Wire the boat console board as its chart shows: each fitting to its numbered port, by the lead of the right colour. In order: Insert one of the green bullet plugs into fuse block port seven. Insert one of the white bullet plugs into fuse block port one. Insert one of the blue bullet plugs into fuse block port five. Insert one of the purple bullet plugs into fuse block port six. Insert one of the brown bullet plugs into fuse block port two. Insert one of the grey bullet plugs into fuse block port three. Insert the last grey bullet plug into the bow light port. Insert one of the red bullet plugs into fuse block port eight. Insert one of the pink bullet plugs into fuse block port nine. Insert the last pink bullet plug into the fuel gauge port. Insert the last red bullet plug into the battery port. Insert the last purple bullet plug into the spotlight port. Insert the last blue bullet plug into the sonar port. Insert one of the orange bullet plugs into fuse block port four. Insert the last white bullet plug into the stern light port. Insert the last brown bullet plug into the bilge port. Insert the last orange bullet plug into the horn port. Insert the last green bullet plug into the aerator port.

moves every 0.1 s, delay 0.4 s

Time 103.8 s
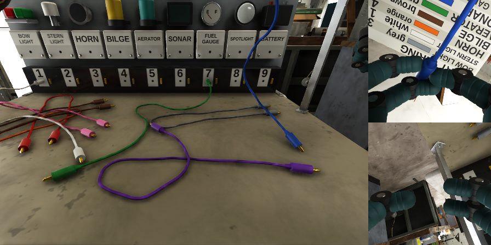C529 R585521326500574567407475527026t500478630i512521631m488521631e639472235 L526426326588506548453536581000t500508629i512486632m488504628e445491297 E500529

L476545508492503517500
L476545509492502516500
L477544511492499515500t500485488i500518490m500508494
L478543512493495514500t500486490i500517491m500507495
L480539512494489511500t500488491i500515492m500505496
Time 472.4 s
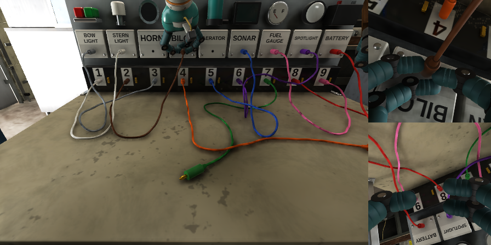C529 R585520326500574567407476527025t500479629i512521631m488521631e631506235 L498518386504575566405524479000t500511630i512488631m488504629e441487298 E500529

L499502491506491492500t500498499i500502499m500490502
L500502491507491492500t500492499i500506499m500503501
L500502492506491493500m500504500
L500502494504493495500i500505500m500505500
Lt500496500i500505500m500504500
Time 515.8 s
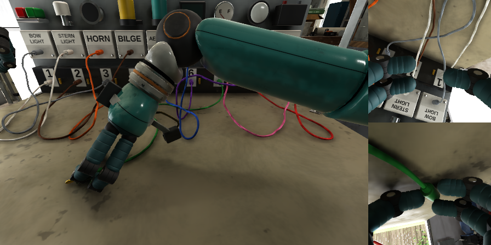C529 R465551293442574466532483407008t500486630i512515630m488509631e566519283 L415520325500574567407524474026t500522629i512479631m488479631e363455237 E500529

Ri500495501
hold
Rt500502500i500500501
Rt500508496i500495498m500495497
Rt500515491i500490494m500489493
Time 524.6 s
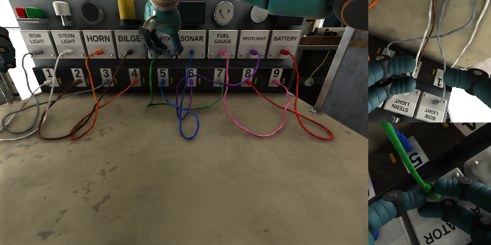C529 R483519382484574565413458526000t500488631i512512631m488495629e546493296 L415520325500574567407524474026t500522629i512479631m488479631e363455237 E500529

R500501496503505505500t500495500i500505500m500505500
R500503494506510508500t500507499i500495500m500506502
R500504494508513510500t500508499i500494500m500505502
R499504494508512510500
R499503496505507507500t500501499i500499499m500500501
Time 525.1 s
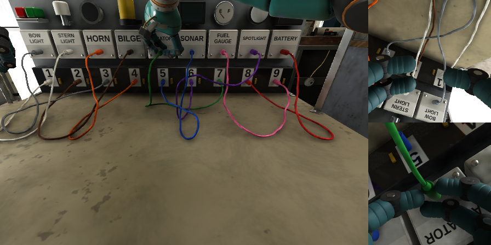C529 R483519382484573566414457527004t500485631i512514631m488498629e546494295 L415520325500574567407524474026t500522629i512479631m488479631e363455237 E500529

Rt500506495i500493495m500493497
Rt500512490i500488491m500488492
R500500501t500514489i500487492
R500499503t500510494i500492496m500493496
R499498505t500507497i500495498m500496499
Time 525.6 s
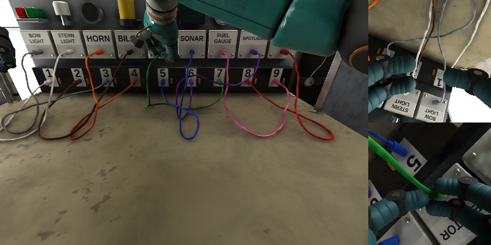C529 R483520379486563577427441535000t500491630i512512632m488503630e549503292 L415520325500574567407524474026t500522629i512479631m488479631e363455237 E500529

R499497508t500507496i500494497m500495498
R500497511i500494497
R500498513t500506498i500496499m500497499
R500499513t500504500i500497500m500499500
R499499510t500504500i500498500
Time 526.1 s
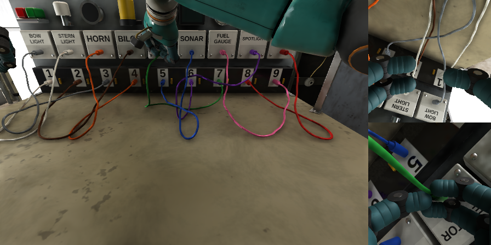C529 R483521380486563576427441536000t500493627i512509629m488499629e548503292 L415520325500574567407524474026t500522629i512479631m488479631e363455237 E500529

R499499511t500502501i500500501m500501501
hold
hold
hold
R500500505t500502502i500502501m500502501
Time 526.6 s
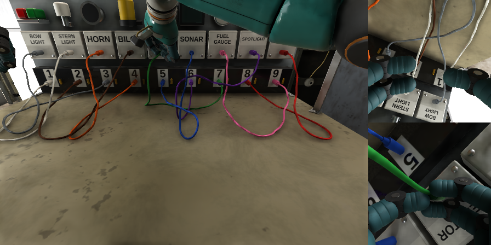C528 R483520382486563576427441536000t500491627i512508629m488498629e547502293 L415520325500574567407524474026t500522629i512479631m488479631e363455237 E500529

R501501501500500500500t500497503i500506502m500510502
R500501501t500490503i500511501m500513500
R500500500t500487503i500512501m500516500
R499492495t500490501i500512502m500517502
R501484488t500495500m500513502
R505475480i500502500m500507501
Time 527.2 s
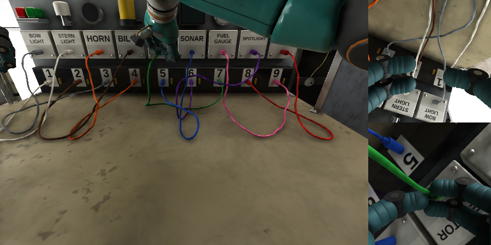C529 R483520381486563576427441535000t500490628i512509629m488502629e548502292 L415520325500574567407524474026t500522629i512479631m488479631e363455237 E500529

R512473474499500499500m500502500
R524480470499499497500
R535491467498498496500
R540500467498498495500
R542505468498498495500
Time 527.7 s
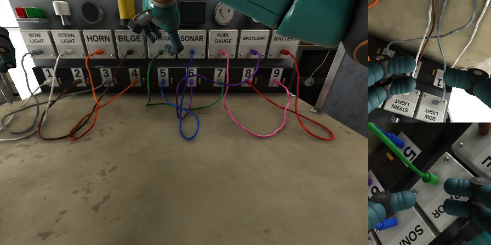C529 R484512375486563576427441535026t500478630i512521631m488521631e550502293 L415520325500574567407524474026t500522629i512479631m488479631e363455237 E500529

R545508471497498494500
R547508474497498494500
R549508477497498494500
R550507480498498494500
R551507481498498494500
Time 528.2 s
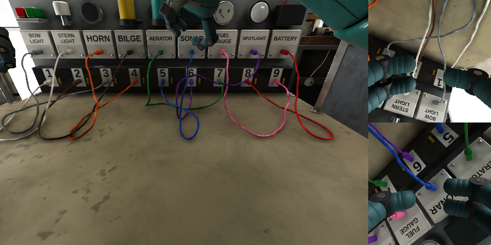C529 R504510357488566574422448534026t500478630i512521630m488521630e568508290 L415520325500574567407524474026t500522629i512479631m488479631e363455237 E500529

R550507482498497495500e546499477
R551507482498497495500
R551507482498498494500
R550506482498498494500
R550507482498498494500
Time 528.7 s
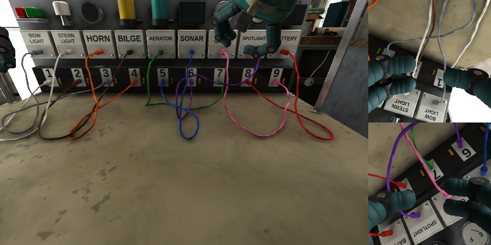C529 R530513345492570571415458532026t500478630i512521630m488521630e591512281 L415520325500574567407524474026t500522629i512479631m488479631e363455237 E500529

R550507482498498495500
R550507482498498495500
R549506483499498495500
R547506483499498495500
R541505485
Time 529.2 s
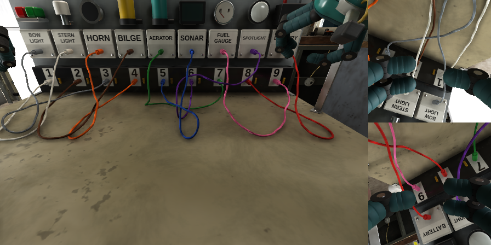C529 R558517335496573569410468529026t500478630i512521630m488521630e615509263 L415520325500574567407524474026t500522629i512479631m488479631e363454237 E500529

R532504489
R518503494500500499500
hold
R500500500
hold
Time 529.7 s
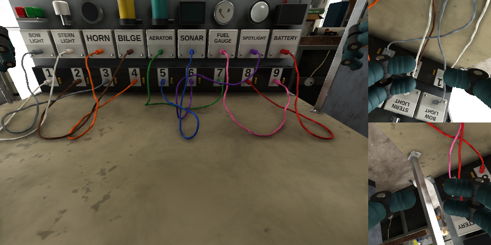C529 R582520326499574567407475527026t500478630i512521630m488521630e632501239 L415520325500574567407524474026t500522629i512479631m488479631e363454237 E500529

hold
hold
hold
hold
hold
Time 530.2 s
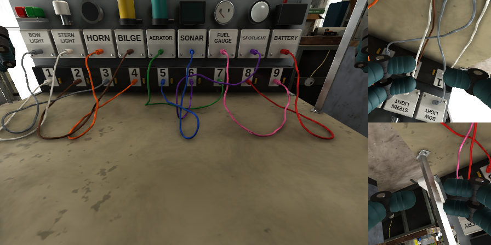C529 R585521325500574567407476526026t500478630i512521630m488521630e634500234 L415520325500574567407524474026t500522629i512479631m488479631e363454237 E500529

hold
hold
hold
hold
hold
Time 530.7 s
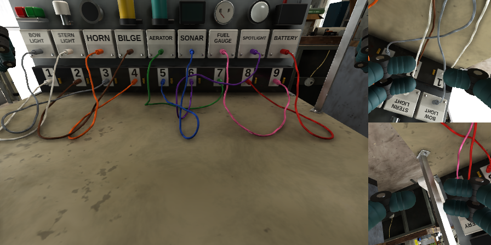C529 R585521325500574567407476527026t500478630i512521630m488521630e634500234 L415520325500574567407524474026t500522629i512479631m488479631e363454237 E500529

done
